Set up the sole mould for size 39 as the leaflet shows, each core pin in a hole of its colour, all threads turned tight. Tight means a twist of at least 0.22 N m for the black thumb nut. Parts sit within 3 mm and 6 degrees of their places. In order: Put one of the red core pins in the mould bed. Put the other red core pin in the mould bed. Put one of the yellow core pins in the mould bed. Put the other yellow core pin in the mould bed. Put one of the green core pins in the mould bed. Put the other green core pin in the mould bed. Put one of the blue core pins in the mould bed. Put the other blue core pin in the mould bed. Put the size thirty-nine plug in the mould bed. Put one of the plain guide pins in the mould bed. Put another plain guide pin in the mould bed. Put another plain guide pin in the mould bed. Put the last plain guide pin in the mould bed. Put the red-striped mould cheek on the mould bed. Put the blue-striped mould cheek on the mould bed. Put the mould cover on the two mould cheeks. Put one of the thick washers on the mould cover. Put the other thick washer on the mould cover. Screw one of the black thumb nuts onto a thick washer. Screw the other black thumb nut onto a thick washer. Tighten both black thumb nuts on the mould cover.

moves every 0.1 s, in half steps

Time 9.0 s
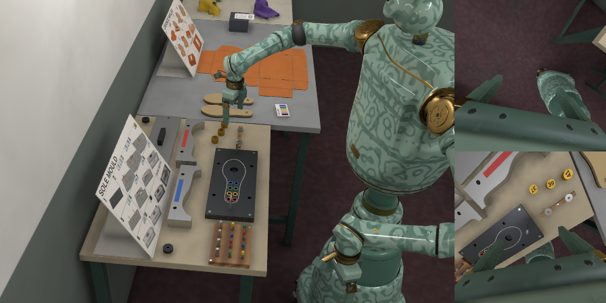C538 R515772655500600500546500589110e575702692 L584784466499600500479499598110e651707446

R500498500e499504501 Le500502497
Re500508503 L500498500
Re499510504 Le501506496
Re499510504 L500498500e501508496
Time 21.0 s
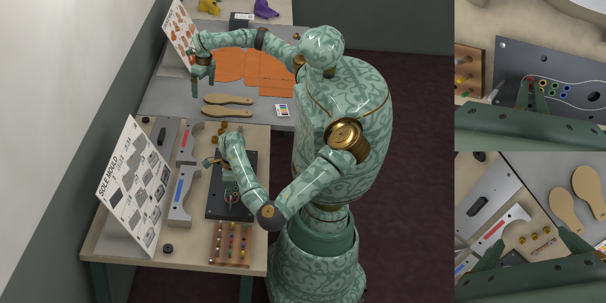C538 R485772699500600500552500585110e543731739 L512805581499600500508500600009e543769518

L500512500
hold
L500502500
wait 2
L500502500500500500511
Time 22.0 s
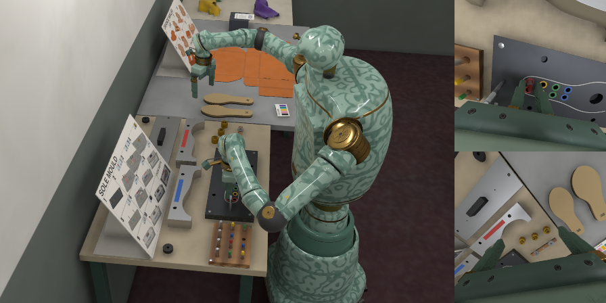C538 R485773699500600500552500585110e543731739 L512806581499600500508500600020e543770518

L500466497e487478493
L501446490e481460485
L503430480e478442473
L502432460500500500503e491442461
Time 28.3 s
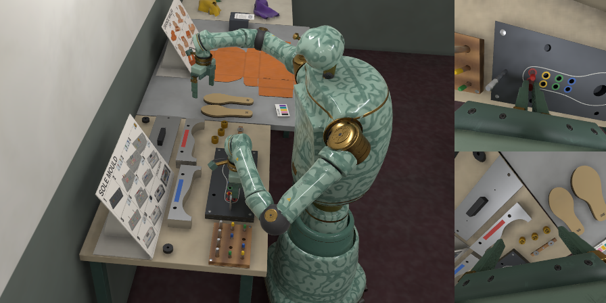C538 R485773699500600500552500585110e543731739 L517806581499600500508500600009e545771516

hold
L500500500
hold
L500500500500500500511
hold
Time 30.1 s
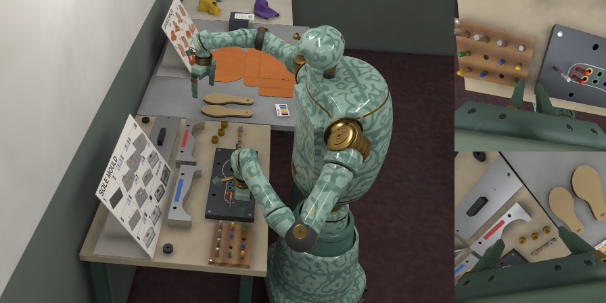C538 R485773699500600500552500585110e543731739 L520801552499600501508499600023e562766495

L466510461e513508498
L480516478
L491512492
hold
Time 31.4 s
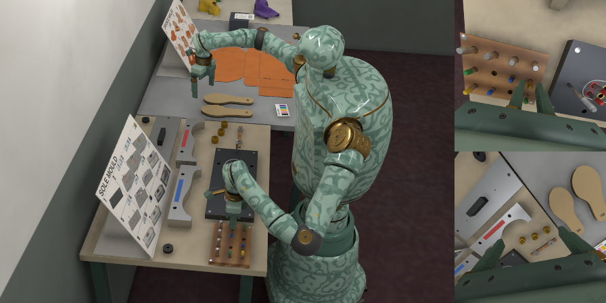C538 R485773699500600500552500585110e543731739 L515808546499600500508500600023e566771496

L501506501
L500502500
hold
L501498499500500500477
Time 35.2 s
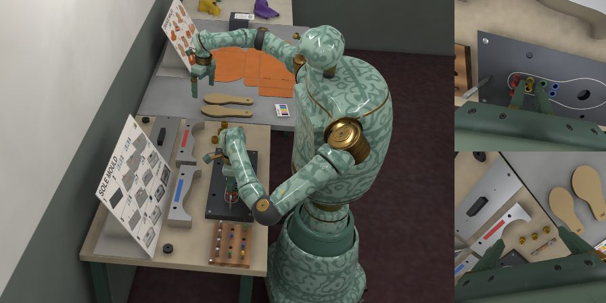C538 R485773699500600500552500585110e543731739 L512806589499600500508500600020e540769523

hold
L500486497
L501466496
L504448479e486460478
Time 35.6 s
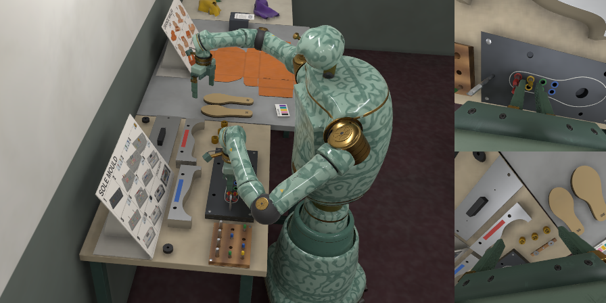C538 R485773699500600500552500585110e543731739 L512802588499600500508500600020e538765522

L508436455e494450455
L509440431500500500503e508448435
L512454414e527460423
L514472402e547476420
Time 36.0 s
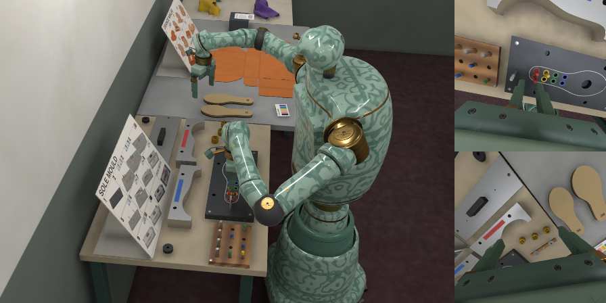C538 R485773699500600500552500585110e543731739 L514790574498600500508500600023e540756509

L514490397e563492421
L514506394e574504427
L513516395e583508435
L514522397e586508444
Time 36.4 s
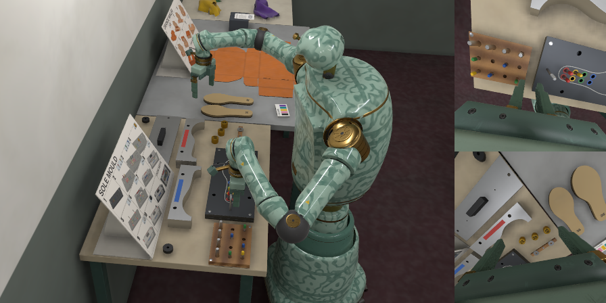C538 R485772699500600500552500585110e543731739 L517791552498600501508499600023e557756493

L516524398e587508451
L514526399e583504458
L513526398e580496464
L512524405e573490471
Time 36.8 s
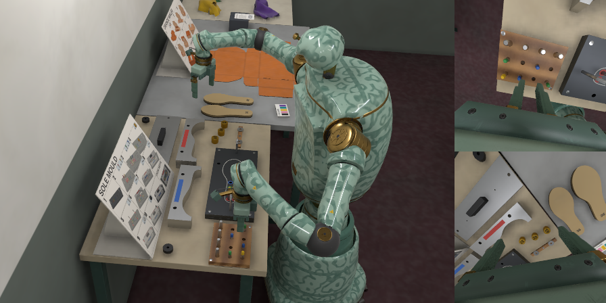C538 R485773699500600500552500585110e543731739 L520796529499600501508499600023e576757483

L512522416e561488478
L509524439
L504528467
L501522487
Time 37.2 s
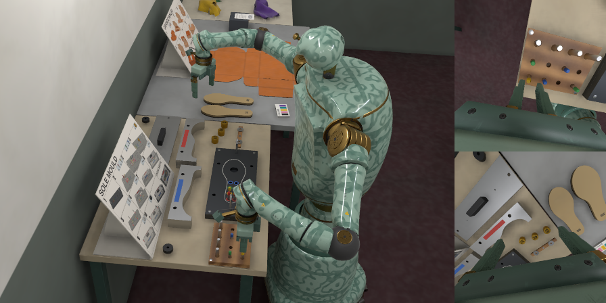C538 R485772699500600500552500585110e543731739 L522802516499600501508499600023e586755480

hold
hold
L501500501
hold
L500502500
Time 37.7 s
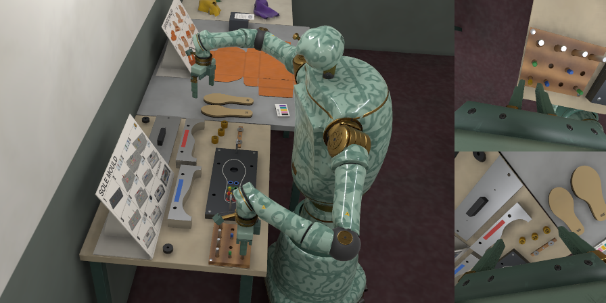C538 R485772699500600500552500585110e543731739 L522803515499600500508500600023e587756480

L500504500
L500512500
L500522500
L501522499
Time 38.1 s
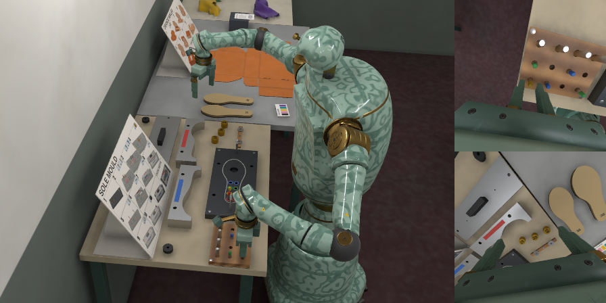C538 R485772699500600500552500585110e543731739 L522806515499600500508500600023e587758481

L503516500
L501508501
hold
L500500500
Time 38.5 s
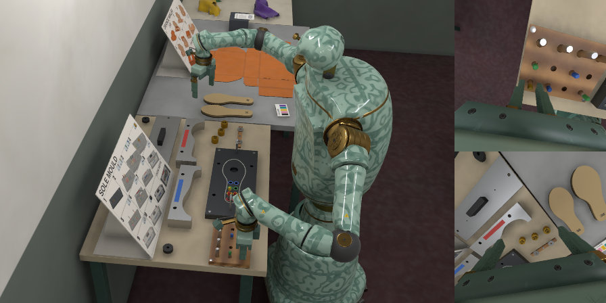C538 R485773699500600500552500585110e543731739 L522809515499600500508500600023e587759481

L500500500500500500477
hold
hold
hold
L501494499
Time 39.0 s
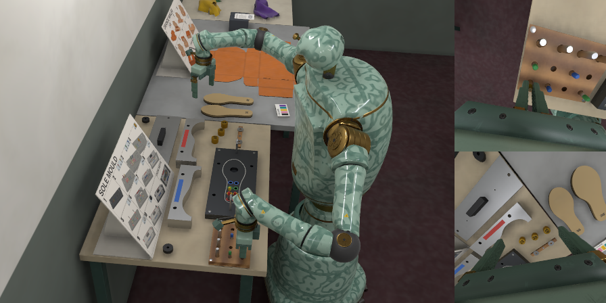C538 R485773699500600500552500585110e543731739 L522809515499600500508500600009e587759481

L501476501
L500456508
L499450533
L498452562
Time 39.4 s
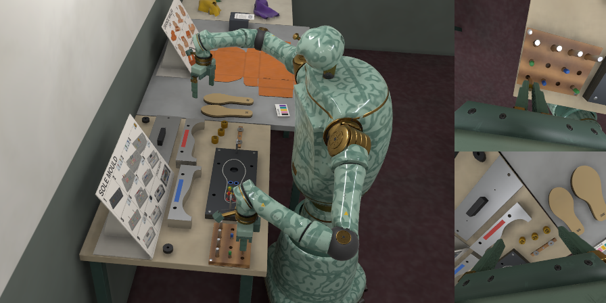C538 R485772699500600500552500585110e543731739 L522801518498600500508500600009e584755480

L497458586
L496466599e424510532
L494472606e416508541
L494474609e410500546
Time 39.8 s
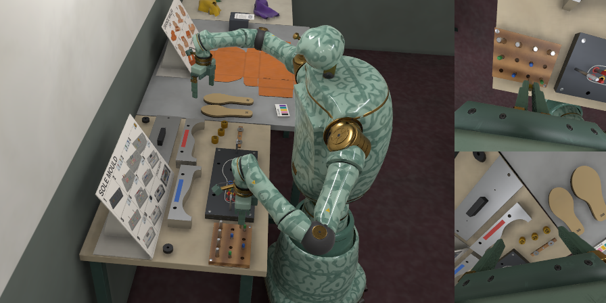C538 R485772699500600500552500585110e543731739 L521793540499600500508500600009e568756487

L496474608e409492551
L496476608e410488561
L494482609e416490569
L494490609e422494577
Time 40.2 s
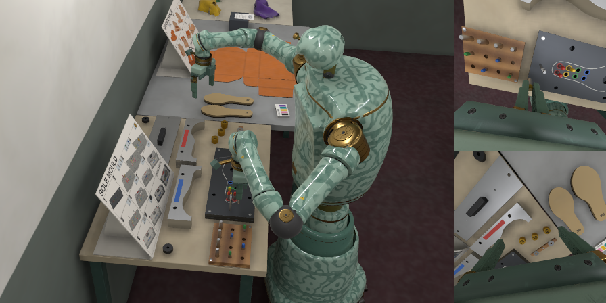C538 R485772699500600500552500585110e543731739 L519788563499600499509501600009e548754500

L496504608e433504583
L496520602e449518584
L497540578e477538570
L498556551e502556549
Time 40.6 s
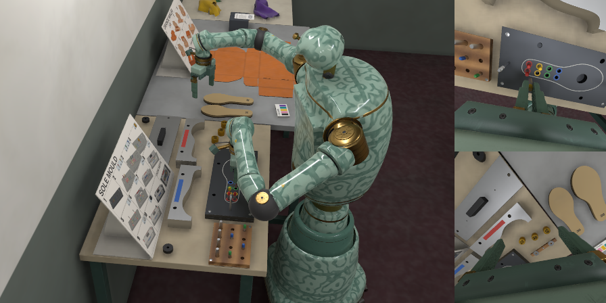C538 R485773699500600500552500585110e543731739 L518793585499600499509501600009e536757517

L500556525e517556528
L500546508e521546512
L501528501
hold
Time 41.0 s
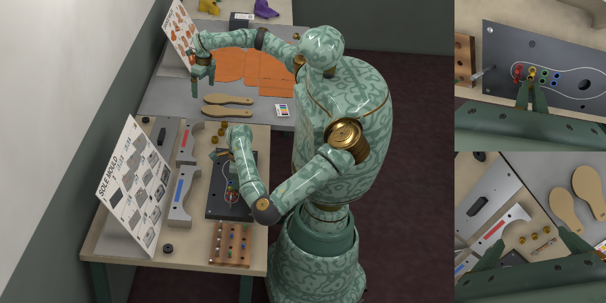C538 R485773699500600500552500585110e543731739 L518802588499600500508500600009e539767521

hold
hold
L499502499
L499506499
L500508500
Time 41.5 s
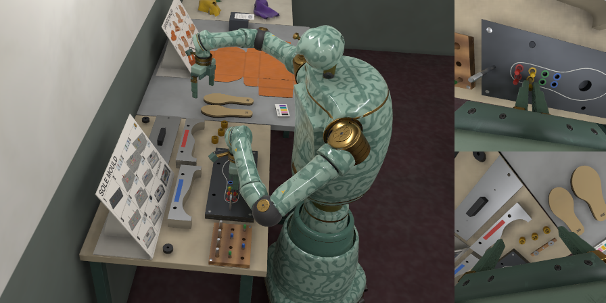C538 R485773699500600500552500585110e543731739 L517803588499600500508500600009e540767521

L500510500
L500512500
L500514500
L500514500
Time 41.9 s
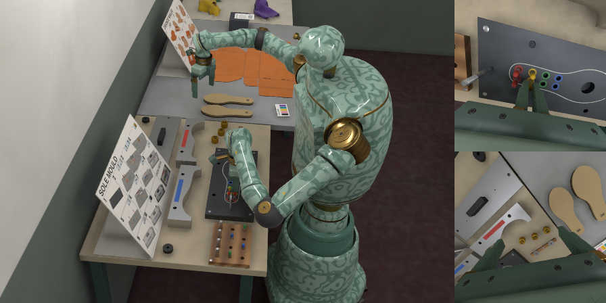C538 R485772699500600500552500585110e543731739 L517806588499600500508500600009e541770521

L500512500
hold
hold
hold
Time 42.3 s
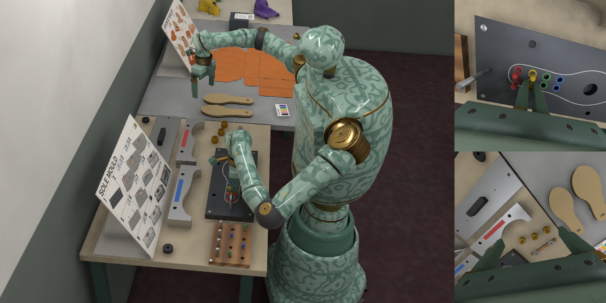C538 R485772699500600500552500585110e543731739 L517807588499600500508500600009e542771522

L500502500500500500511
hold
hold
hold
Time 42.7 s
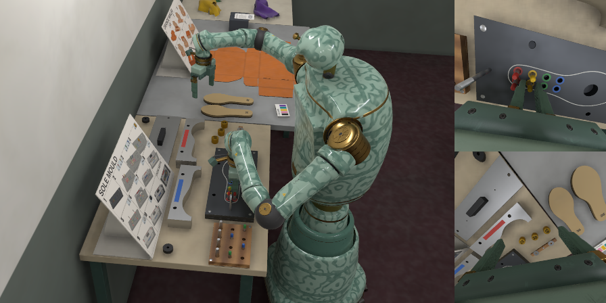C538 R485773699500600500552500585110e543731739 L517808588499600500508500600020e542771522

L501486499
L503466497
L503452489e481462488
L504444476e486456475
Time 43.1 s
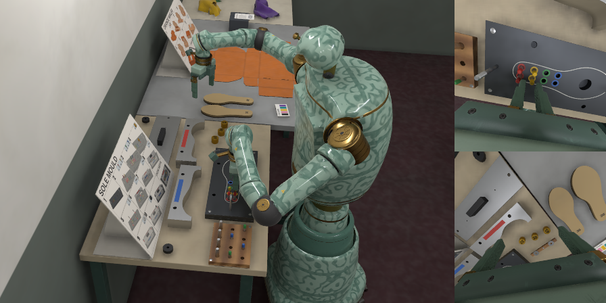C538 R485773699500600500552500585110e543731739 L518800587499600500508500600020e539766520

L508454455500500500503e501460456
L512474433e526478439
L515492416e547494429
L517502405e561500423
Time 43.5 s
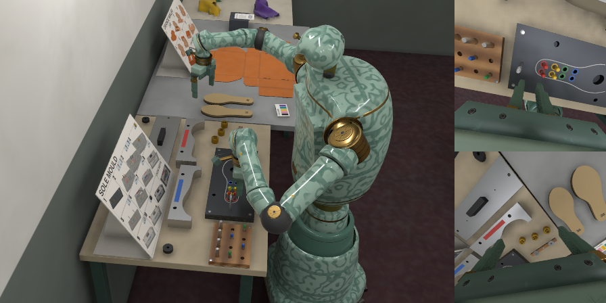C538 R485773699500600500552500585110e543731739 L520795571499600500508500600023e545760507

L516508401e571502424
L516510401e580502430
L516514409e580504444
L513522426
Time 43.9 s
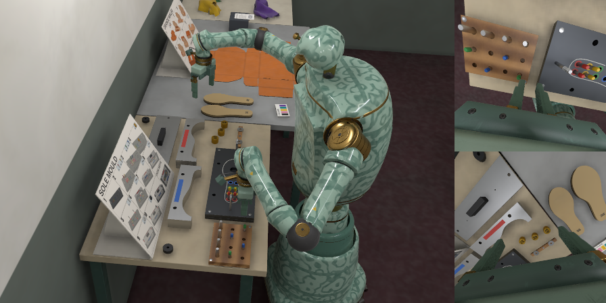C538 R485772699500600500552500585110e543731739 L524798550499600501508500600023e562761492

L508530449
L503536475
L503528491
L501512499
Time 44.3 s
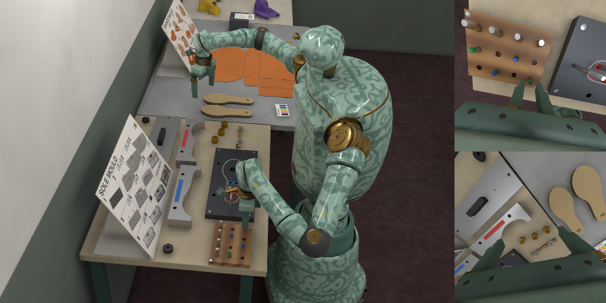C538 R485773699500600500552500585110e543731739 L525804545499600500508500600023e570764490

hold
hold
L501504501
L501508501
L500518500
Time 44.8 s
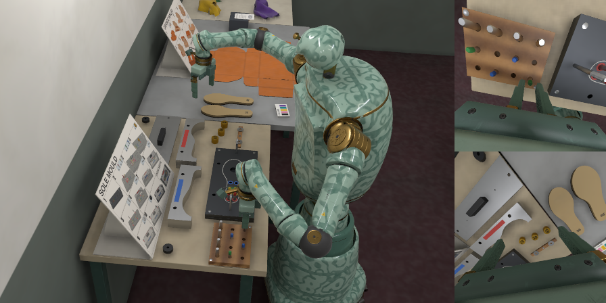C538 R485773699500600500552500585110e543731739 L525806545499600500508500600023e571765490

L500524500
L500520500
L500512500
hold
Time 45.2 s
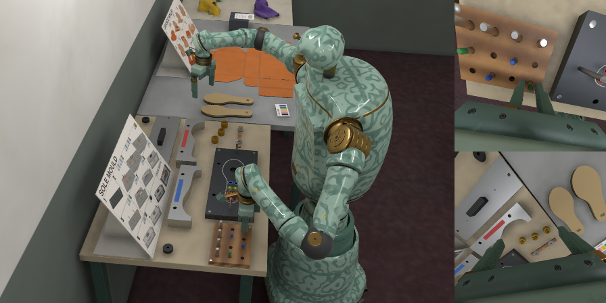C538 R485773699500600500552500585110e543731739 L524810545499600500508500600023e572768491

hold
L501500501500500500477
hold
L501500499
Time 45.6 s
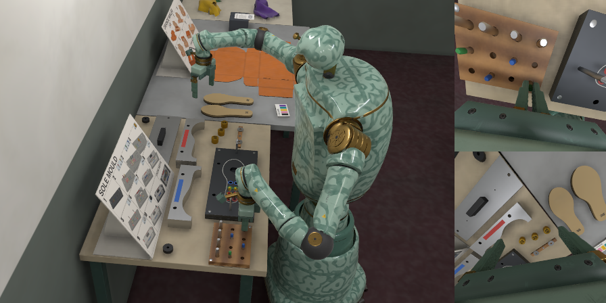C538 R485772699500600500552500585110e543731739 L524810545499600500508500600009e572768491

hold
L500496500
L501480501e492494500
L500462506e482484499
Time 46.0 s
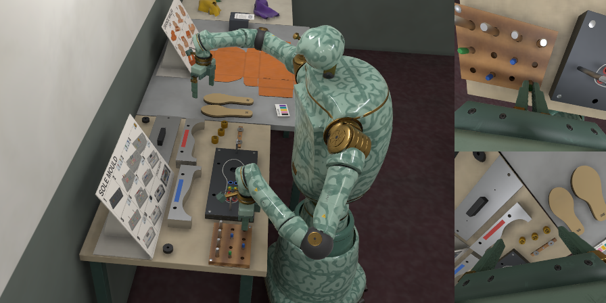C538 R485773699500600500552500585110e543731739 L525808545499600500508500600009e572767491

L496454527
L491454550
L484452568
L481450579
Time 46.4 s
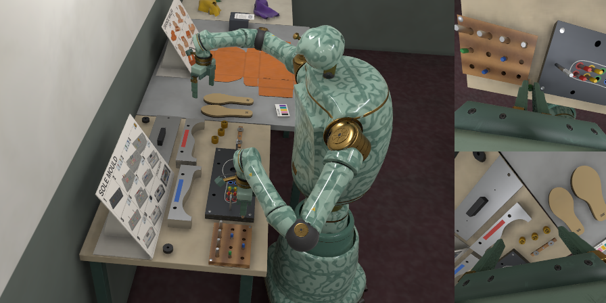C538 R485772699500600500552500585110e543731739 L522798555499600500508500600010e559762494

L483454584e414470556
L484460585e423474562
L481480585e434486567
L481500585e449504573
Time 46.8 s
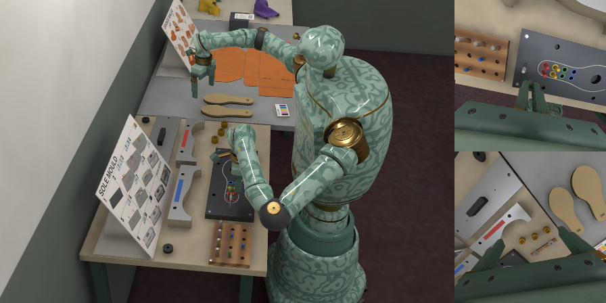C538 R485772699500600500552500585110e543731739 L518790574499600499508501600009e541756508

L481516588e460518578
L481526588e470528582
L485538575
L489546554
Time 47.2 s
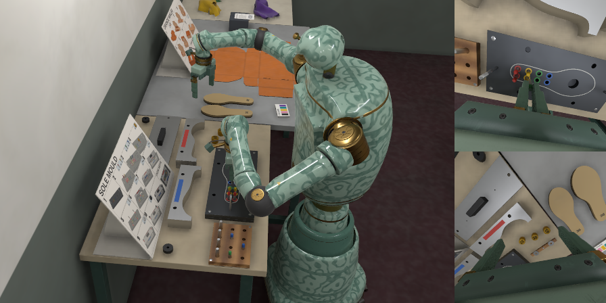C538 R485773699500600500552500585110e543731739 L514796592500600499508501600009e534761525

L493544530
L499538510
L501522501
hold
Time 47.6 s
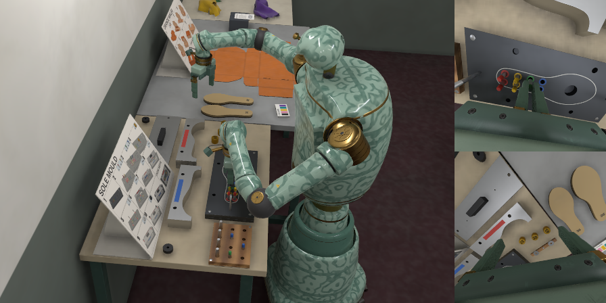C538 R485772699500600500552500585110e543731739 L513804596499600500508500600009e536767529

hold
L500504500
L500506500
L500508500e506512506
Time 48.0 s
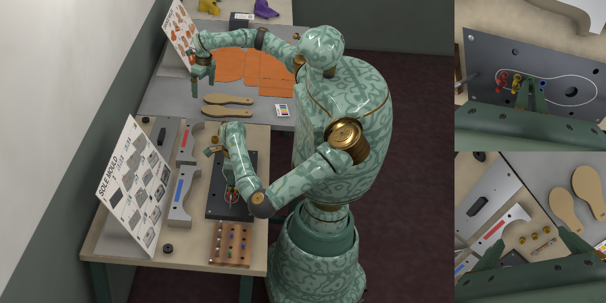C538 R485773699500600500552500585110e543731739 L513805596499600500508500600009e536768529

L500510500e509514506
L500512500e507512504
L500514500e509512503
L500514500e509514503
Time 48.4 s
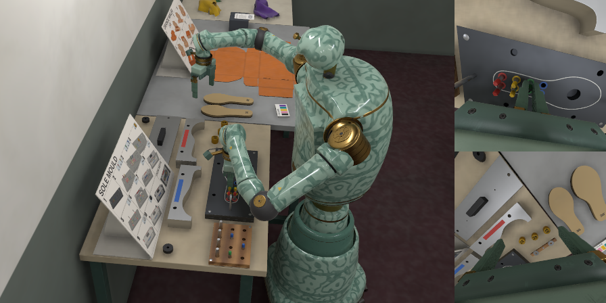C538 R485772699500600500552500585110e543731739 L513808596499600500508500600009e538771530

L500512500
hold
hold
hold
L500502500500500500511
